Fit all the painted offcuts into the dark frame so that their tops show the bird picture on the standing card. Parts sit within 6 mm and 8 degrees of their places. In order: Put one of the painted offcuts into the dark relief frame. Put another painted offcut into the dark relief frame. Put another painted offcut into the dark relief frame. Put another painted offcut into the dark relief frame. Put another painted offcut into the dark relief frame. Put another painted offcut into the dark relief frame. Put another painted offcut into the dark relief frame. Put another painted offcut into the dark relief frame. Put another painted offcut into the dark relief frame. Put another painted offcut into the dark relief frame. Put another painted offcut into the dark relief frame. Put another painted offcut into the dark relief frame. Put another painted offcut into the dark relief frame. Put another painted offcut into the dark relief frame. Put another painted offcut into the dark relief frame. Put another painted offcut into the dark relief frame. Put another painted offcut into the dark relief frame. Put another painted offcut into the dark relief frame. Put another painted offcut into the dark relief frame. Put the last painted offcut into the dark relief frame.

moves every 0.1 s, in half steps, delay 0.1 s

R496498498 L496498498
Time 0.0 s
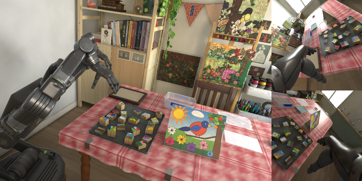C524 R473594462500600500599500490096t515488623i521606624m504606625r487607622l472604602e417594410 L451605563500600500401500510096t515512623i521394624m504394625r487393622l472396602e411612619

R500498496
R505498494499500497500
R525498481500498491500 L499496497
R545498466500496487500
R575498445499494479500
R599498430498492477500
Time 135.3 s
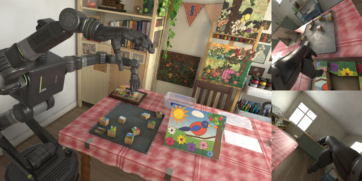C524 R505535395561577483576437485096t515488623i521606624m504606625r487607622l472604602e393558413 L510651580499600501478498598034t515487624i515419625m507456574r490460566l479461560e439603635

L509498354497428496500e547492462
R496496500 L510498357499430497500e560486448
L510496361499432497500
L508498360499432497500e581494412
L511498355499430497500e589498385
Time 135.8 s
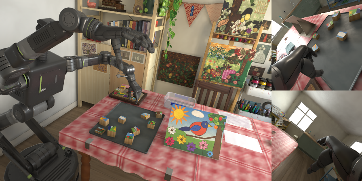C524 R505534395561577483576437485096t515488623i521606624m504606625r487607622l472604602e393558413 L513651546499600501429499570034t515487624i515419625m507456574r490460566l479461560e450600626

L510498348499426497500e594496356
L512498342501422498500e591492326
L511498341501420498500e577490304
L511498341501420498500e555492289
L510500348501424498500e528498286
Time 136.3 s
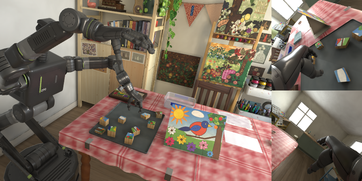C524 R505535395561577483576437485096t515488623i521606624m504606625r487607622l472604602e393558413 L517651511499600500402499518034t515487624i515419625m507456574r490460566l479461560e470599593

L508508367501434498500e505508301
L506520392501446498500e489518331
L503528428501462498500e483522381
L501526461501478498500
L500514487
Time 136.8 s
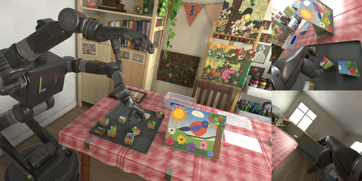C524 R505535394561577483576437485096t515488623i521606624m504606625r487607622l472604602e393558413 L519654482500600501405500469034t515487624i515419625m507456574r490460566l479461560e473601551

L500506500498498499500
hold
L499498502
L497498501500500500500
L499502502
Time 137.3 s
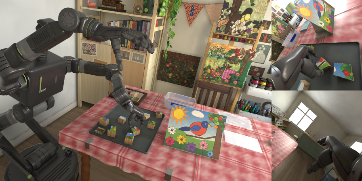C524 R505534395561577483576437485096t515488623i521606624m504606625r487607622l472604602e393558413 L520656481500600500406500465034t515487624i515419625m507456574r490460566l479461560e472602548

L501512503500498500500
L503524504
L501532503
L500530504t500495500i500504500
L499520502i500505500
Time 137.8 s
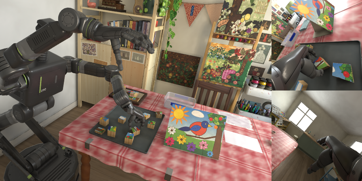C524 R505535394561577483576437485096t515488623i521606624m504606625r487607622l472604602e393558413 L520661481500600500406500465034t515487624i515419625m507456574r490460566l479461560e472604547

L498510504
Lt500496500i500505500
Lt500498500i500502500
L499500502t500495499i501506499m500500498r500499498l500500498
Lm500500497r500500497
Lt500493499i501507499m500500497l501500497
Lm500500497r500500497
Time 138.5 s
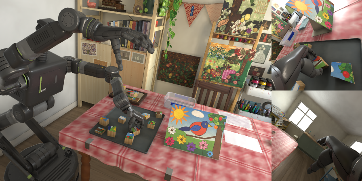C524 R505535394561577483576437485096t515488623i521606624m504606625r487607622l472604602e393558413 L520664481500600500406500465027t516483624i516424625m507456572r490460564l479461558e472606547

Li500506500m500500497r500500497l501499498
Lm500500497l500500498
L499492502
L498482504m500500497r500499498l500499498
L498460510
L496432527498496499500e506462525
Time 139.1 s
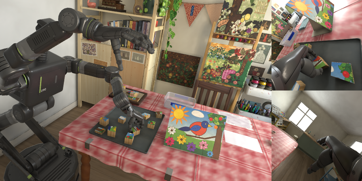C524 R505535394561577483576437485096t515488623i521606624m504606625r487607622l472604602e393558413 L520663481500600500406500465027t515482624i515424626m507456567r490460560l479460555e472606547

L492416549500492500500e508452544
L488422583500486500500r499499499e511458571
L485448612499482502500e511474594
L483472636499476502500e507486612
L481490648499474502500
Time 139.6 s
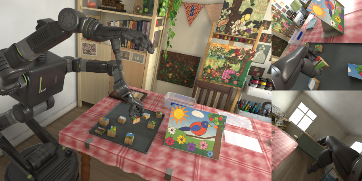C524 R504534394561577483576436485096t515488623i521606624m504606625r487607622l472604602e393558413 L518648494501600500409500458027t515482624i515424626m507456566r490459559l479459554e474597561

L479498652502474501500
L480500654502474501500
L479500652502474501500e474502620
L479498652501474503500e465504621
L479498652501474503500e457500615
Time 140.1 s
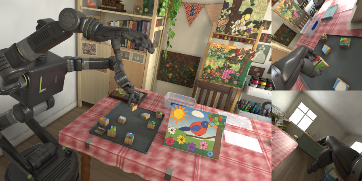C524 R505535395561577483576437485096t515488623i521606624m504606625r487607622l472604602e393558413 L513647528501600500420500440027t515482624i515424626m507456566r490458559l479459554e471597590

L479498653502474501500
L479498652500474500500
L479500652500474500500
L480498650500474500500
L478498649502474501500
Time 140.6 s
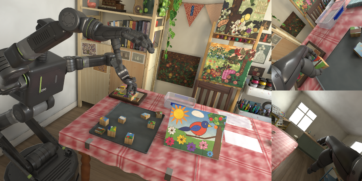C524 R505534395561577483576437485096t515488623i521606624m504606625r487607622l472604602e393558413 L509647564500600499434499425027t515482624i515424626m507456566r490458559l479459554e458599617

L478498645502474501500
L480500632502476501500
L485504606502482501500
L488510576502486501500
L493512543
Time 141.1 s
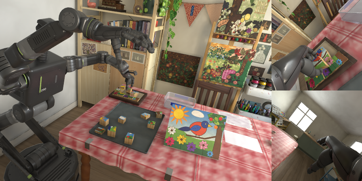C524 R505534395561577483576437485096t515488623i521606624m504606625r487607622l472604602e393558413 L504647596500600499450499414027t515482624i515424626m507456566r490458559l479459554e440602634

L495510520501496498500
hold
L497500501
hold
hold
hold
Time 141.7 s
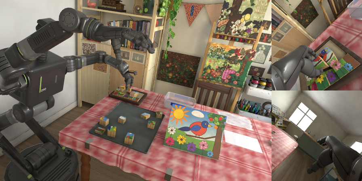C524 R505535395561577483576437485096t515488623i521606624m504606625r487607622l472604602e393558413 L503650602500600500453500412027t515482624i515424626m507456566r490458559l479459554e436603637

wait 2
L497498496502500501500
L495500496
L495508496503502499500
L497514496
L496522498
L498524499
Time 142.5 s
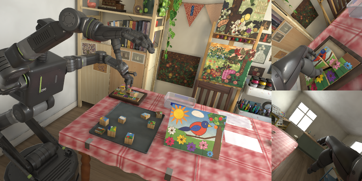C524 R505535395561577483576437485096t515488623i521606624m504606625r487607622l472604602e393558413 L503652602500600501452501412027t515482624i515424626m507456566r490458559l479459554e437603637

L499518497
L501510494
L501508494
L497508496
L498506499
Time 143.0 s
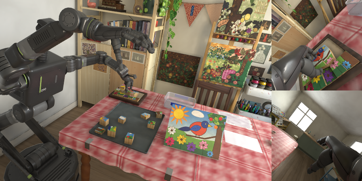C524 R505534395561577483576437485096t515488623i521606624m504606625r487607622l472604602e393558413 L504656601500600501452501412027t515482624i515424626m507456566r490458559l479459554e437604636

hold
hold
hold
L496498500502498501500
L496502500
L496508500
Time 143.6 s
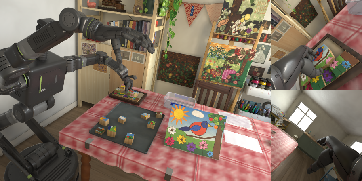C524 R505534395561577483576437485096t515488623i521606624m504606625r487607622l472604602e393558413 L503658601500600502453502412027t515482624i515424626m507456566r490458559l479459554e438604636

L498510499
L498508499
L498506499
hold
hold
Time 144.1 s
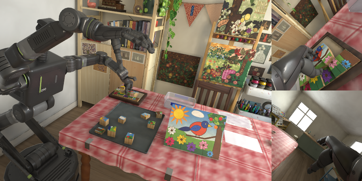C524 R505534395561577483576437485096t515488623i521606624m504606625r487607622l472604602e393558413 L503660601500600502453502412027t515482624i515424626m507456566r490458559l479459554e438604636

hold
L498498499t500497500i500503500
Lt500501500i500501500
Li500499500
Lt500502500i500498500
Lt500502500i500497500
Lt500503500i500497500
Li500497500m500500502r500500501l500500501
Lm500500505r500502503l500502503
L498490499498500499500m500500506r500502504
L498476499496500498500m500500506l501501503
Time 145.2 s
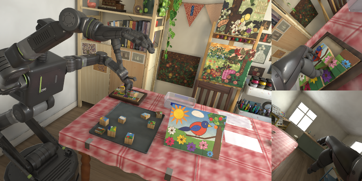C524 R505535395561577483576437485096t515488623i521606624m504606625r487607622l472604602e393558413 L503660601500600502453502412033t515486624i515420626m507456567r490459560l478460554e438604636

L497460496r500500502l501501502
L494446490498504499500r500500502l501500502
L489448473500510500500m500500501r500500502l500500502
L484466446500518500500r500500502e515488492
L475486413500530500500e526490481
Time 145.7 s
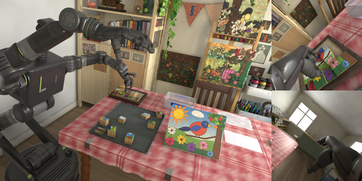C524 R505534395561577483576437485096t515488623i521606624m504606625r487607622l472604602e393558413 L503652599501600500451500413034t515487624i515419626m507456573r490460564l479461558e437603636

L465496386500540500500r500499501e538488471
L459498366500546500500
L456498358500550500500
L455496355500550500500
L455498355499550502500e568488426
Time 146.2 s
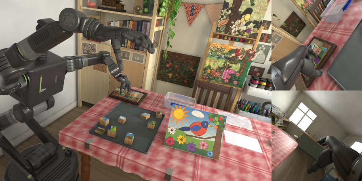C524 R505535395561577483576437485096t515488623i521606624m504606625r487607622l472604602e393558413 L496651573501600500427501432034t515487624i515419626m507456574r490460566l478461559e447601629

L455498355499550502500e569486415
L456498353499552502500e567486410
L455498355500552500500e562492405
L455498355498550499500e557490394
L456496353498550499500
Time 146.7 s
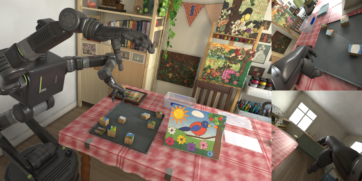C524 R505535395561577483576437485096t515488623i521606624m504606625r487607622l472604602e393558413 L486651539500600501405500467034t515487624i515419626m507456574r490460566l478461559e463599610

L457498356499550502500
L457498356499552502500
L455498357498552499500e525498386
L456498358498550499500e517494389
L458498363498548499500e509496392
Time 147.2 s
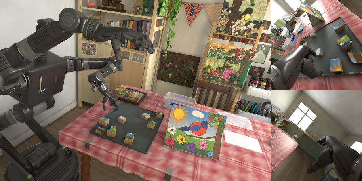C524 R505535395561577483576437485096t515488623i521606624m504606625r487607622l472604602e393558413 L477651505500600501400500509034t515487624i515419626m507456574r490460566l478461559e473598583

L463506377498544499500e504504407
L470520400498536499500e501514423
L480528429498526499500
L489524462497514501500
L494514484497506501500
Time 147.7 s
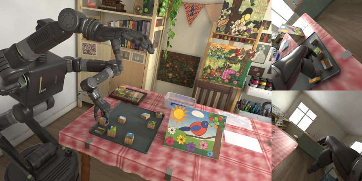C524 R505535394561577483576437485096t515488623i521606624m504606625r487607622l472604602e393558413 L469654477501600501408500540034t515487624i515419626m507456574r490460566l478461559e474599561

L499506497
hold
hold
hold
hold
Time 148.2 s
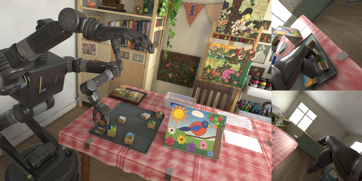C524 R505535394561577483576437485096t515488623i521606624m504606625r487607622l472604602e393558413 L468656475500600500409500542034t515487624i515419626m507456574r490460566l478461559e474600560

hold
L500498504
L499498506
hold
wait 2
L499508502500502500500
